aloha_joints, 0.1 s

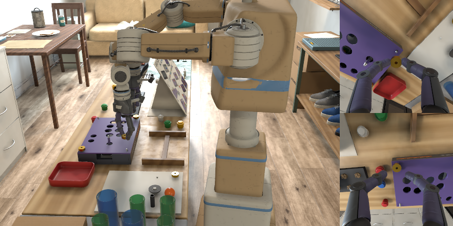R joints 92 2 -120 61 -64 16 60, 464 -144 118, 0 0 -100, -4 100 0, 38, tips 0 -28 146, 0 27 147. L joints 91 6 -112 75 -69 6 119, 424 124 125, 0 0 -100, -75 66 0, 20, tips 0 18 146, 0 -19 146. Torso joints 591. Base. Camera 20 1211 749, 19 -88 -43, -98 -20 -2
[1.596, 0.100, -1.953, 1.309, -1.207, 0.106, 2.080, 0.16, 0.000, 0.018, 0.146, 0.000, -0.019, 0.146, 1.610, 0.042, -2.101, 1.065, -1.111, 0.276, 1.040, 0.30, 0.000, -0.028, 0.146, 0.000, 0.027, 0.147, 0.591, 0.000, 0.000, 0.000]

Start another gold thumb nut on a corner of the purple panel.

[1.556, 0.086, -1.970, 1.268, -1.181, 0.093, 2.059, 0.04, 0.000, 0.006, 0.141, 0.000, -0.001, 0.139, 1.610, 0.042, -2.101, 1.064, -1.111, 0.277, 1.039, 0.30, 0.000, -0.028, 0.147, 0.000, 0.027, 0.147, 0.591, 0.000, 0.000, 0.000]
